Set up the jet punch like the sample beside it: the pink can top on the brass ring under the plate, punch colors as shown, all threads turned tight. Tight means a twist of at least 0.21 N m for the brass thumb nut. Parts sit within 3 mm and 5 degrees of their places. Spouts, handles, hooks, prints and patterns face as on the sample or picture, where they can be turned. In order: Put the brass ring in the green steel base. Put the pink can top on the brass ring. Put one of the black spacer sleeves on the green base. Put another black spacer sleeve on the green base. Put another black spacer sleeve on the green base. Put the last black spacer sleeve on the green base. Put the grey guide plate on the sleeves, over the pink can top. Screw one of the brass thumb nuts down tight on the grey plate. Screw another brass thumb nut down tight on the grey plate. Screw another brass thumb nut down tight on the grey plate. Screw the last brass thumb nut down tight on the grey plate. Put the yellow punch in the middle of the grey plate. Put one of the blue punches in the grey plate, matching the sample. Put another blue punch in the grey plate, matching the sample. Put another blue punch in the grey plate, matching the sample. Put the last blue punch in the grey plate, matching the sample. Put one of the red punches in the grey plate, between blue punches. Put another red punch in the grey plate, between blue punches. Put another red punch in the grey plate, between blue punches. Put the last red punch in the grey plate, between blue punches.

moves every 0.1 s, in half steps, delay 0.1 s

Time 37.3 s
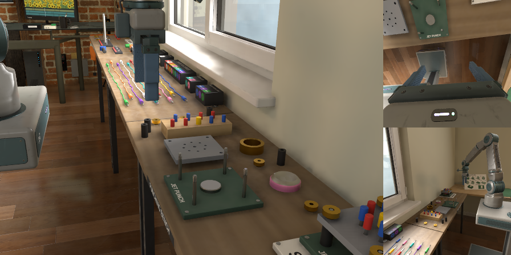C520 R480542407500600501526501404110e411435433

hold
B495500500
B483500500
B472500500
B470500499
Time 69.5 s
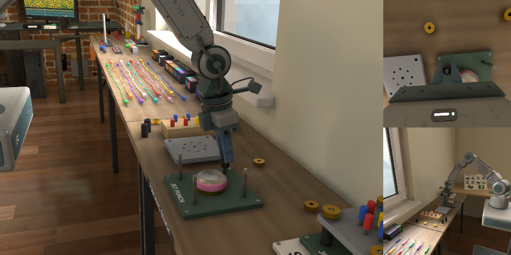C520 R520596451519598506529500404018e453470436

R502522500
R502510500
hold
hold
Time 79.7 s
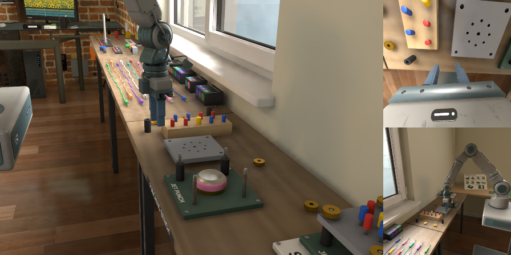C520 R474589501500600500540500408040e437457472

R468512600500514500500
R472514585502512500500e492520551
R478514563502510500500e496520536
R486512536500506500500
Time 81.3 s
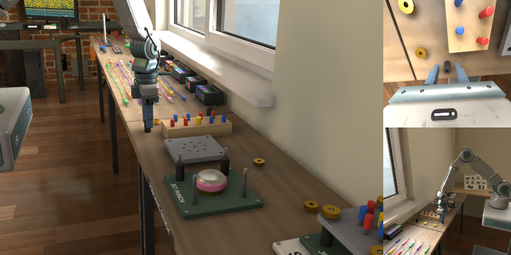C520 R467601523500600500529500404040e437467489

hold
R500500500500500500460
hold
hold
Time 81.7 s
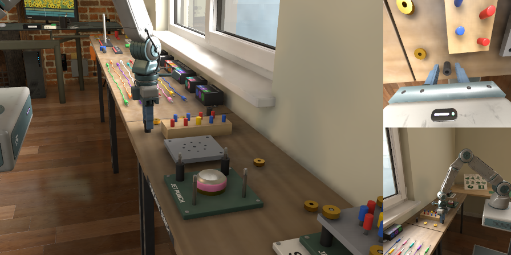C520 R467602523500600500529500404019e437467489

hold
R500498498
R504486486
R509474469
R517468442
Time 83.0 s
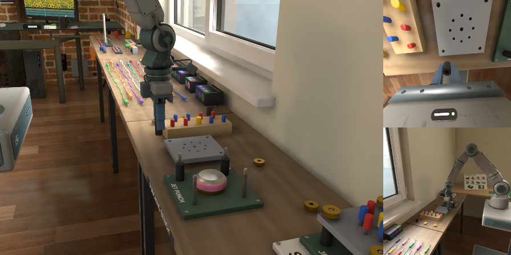C520 R480588482500600500529500404018e438454456

R535474396
R533474396
R533474396
R535476398
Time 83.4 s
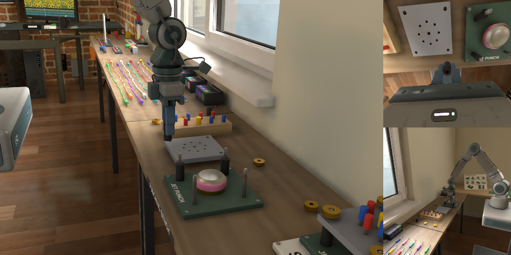C520 R487582460500600500530500404018e437452442

R535482396e500504437
R533490396e504510438
R535494394
R535500398
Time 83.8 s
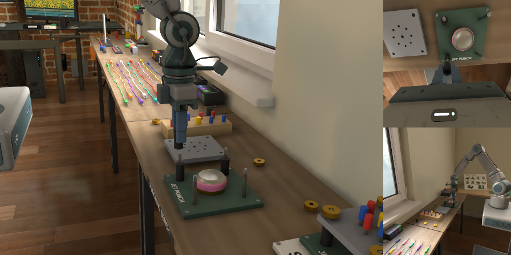C520 R495579438500600501530501404018e437454429

R532504404
R524508423498500500500
R517510446
R508508473
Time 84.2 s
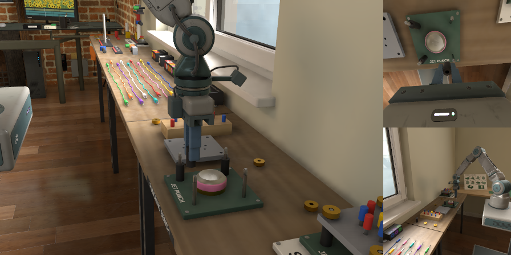C520 R500580420500600501529501404018e439457422

hold
hold
hold
hold
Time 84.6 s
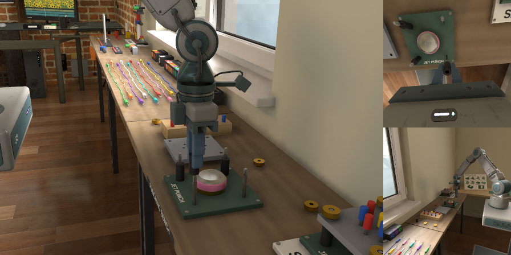C520 R501581417500600500530500404018e440459421

R502504502
R502510502
R502520500
R500528500
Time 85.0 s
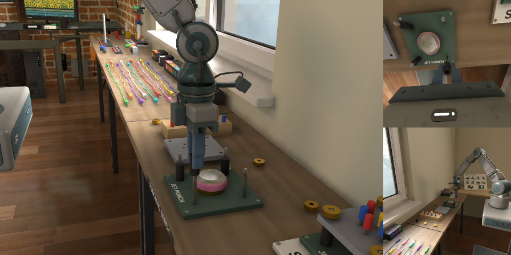C520 R502582417500600500530500404018e440459421

R500540500
R500548500
R500552500
R500548500
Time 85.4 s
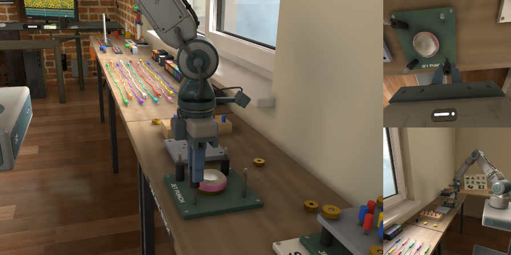C520 R502591417500600500529500404018e446465420

R500538502
R500526500
R500512500
R500504500
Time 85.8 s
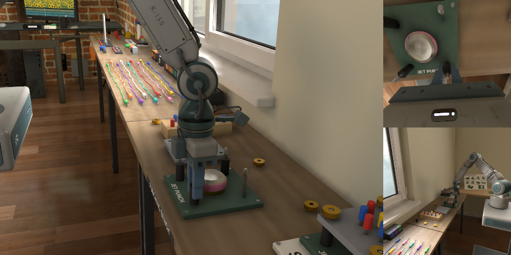C520 R502598417500600500530500404018e448469420

hold
hold
R500500500500500500512
hold
hold
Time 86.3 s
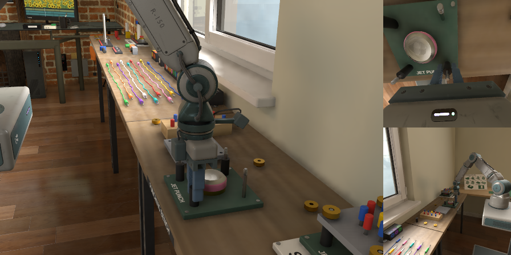C520 R502599417500600500530500404030e449469420

hold
R500488500
R500468500
R499446504
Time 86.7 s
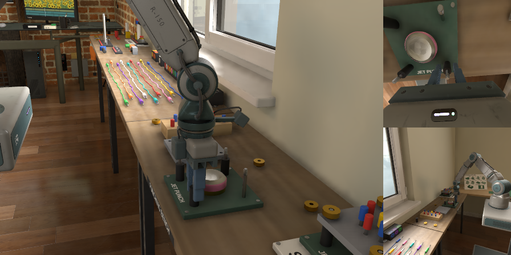C520 R502596417500600500529500404030e447467420

R500428512
R503430533
R505446559
R507470582500500502510
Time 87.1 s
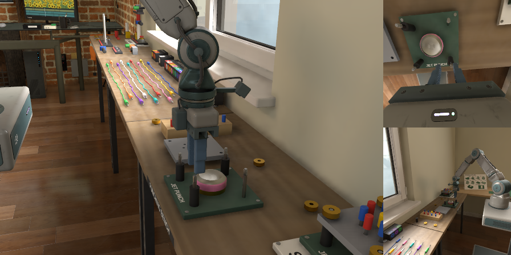C520 R502583422500600500529500404030e442461422

R511490597
R512500605
R511504607e515506547
R511504607
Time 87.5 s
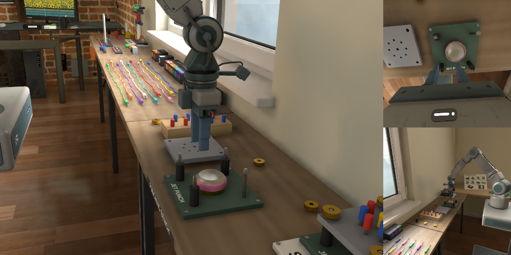C520 R505581446500600499529500404040e444459436

R512504605
R509506609502500498500
R509504609
R509504607
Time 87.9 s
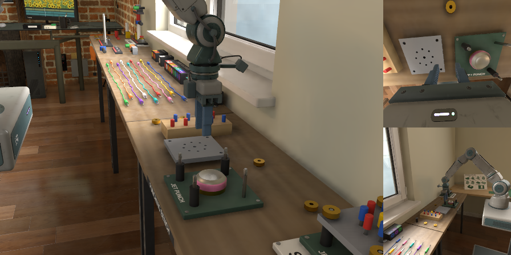C520 R506582466500600500529500404040e446461445

R512504605
R512506605
R510504605
R509504607
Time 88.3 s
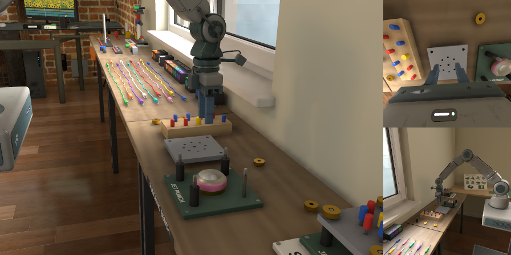C520 R509583489500600500529500404040e449465457

R511504607
R511504607
R509504607
R509504607
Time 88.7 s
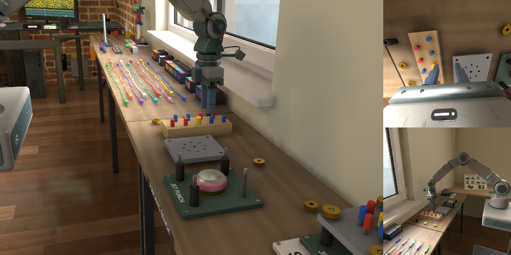C520 R511584514500600500529500404040e452474474

R512504605
R512506605
R510508605
R508516601
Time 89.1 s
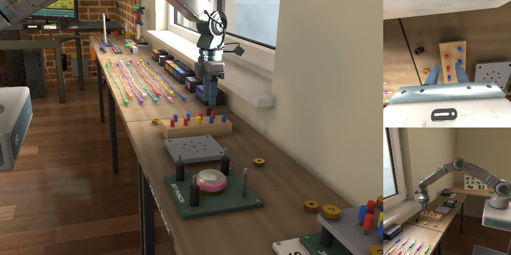C520 R513585534500600500529500404040e453483484

R509526595
R508534578
R506534554
R503524529
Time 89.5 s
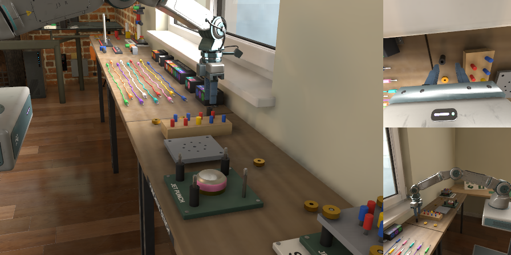C520 R515592554500600500530500404040e453503499

R502512511
hold
hold
hold
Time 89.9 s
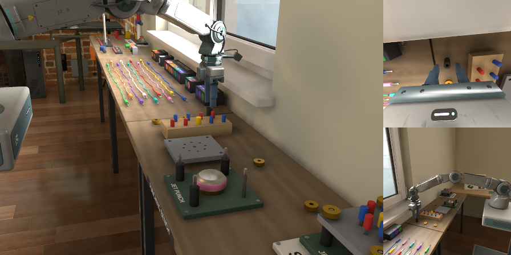C520 R515593555500600500530500404040e453506500

hold
R498528500
R496552499
R496546499
R500518500
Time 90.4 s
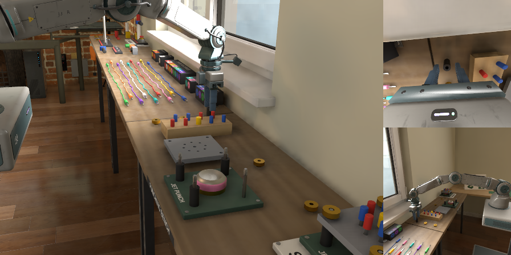C520 R515599555500600500530500404040e453509500

R500504500
R500502500
hold
R500498500500500500460
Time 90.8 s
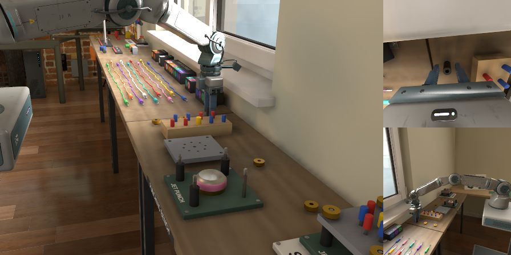C520 R515602555500600500530500404040e453511501

hold
hold
hold
R500498498
R500482488
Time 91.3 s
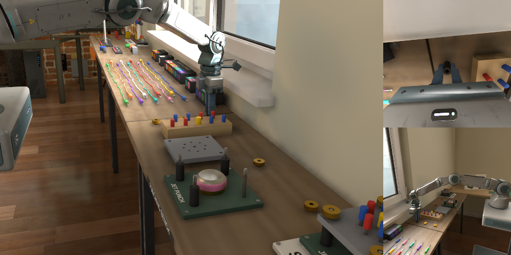C520 R515601555500600500530500404018e453510501

R502462474
R506442452
R507436432
R507438418e508418436
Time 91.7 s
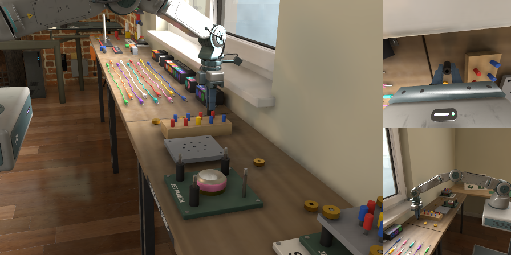C520 R515594550500600500530500404018e454501497

R509450408e505426432
R510466400
R510480396
R509488392
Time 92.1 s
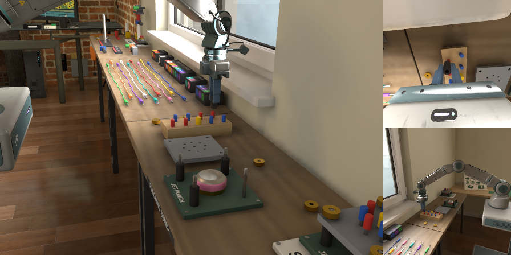C520 R517583528500600500530500404018e454482480

R509492390
R511494390
R511494392
R511494392
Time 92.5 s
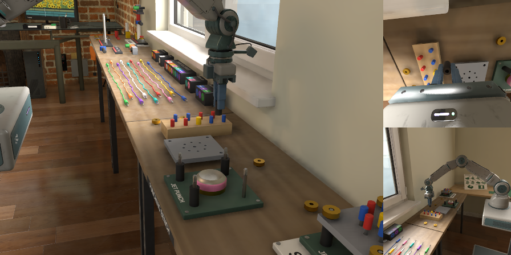C520 R520582505500600500530500404018e455475466

R511494390
R509494390
R509492390
R511492390
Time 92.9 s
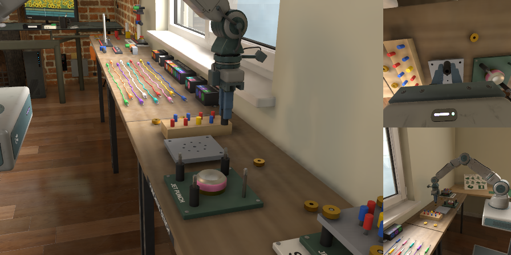C520 R522580481500600500530500404018e454471453

R511494390
R511494390
R509494392e498500439
R509496392e498504439
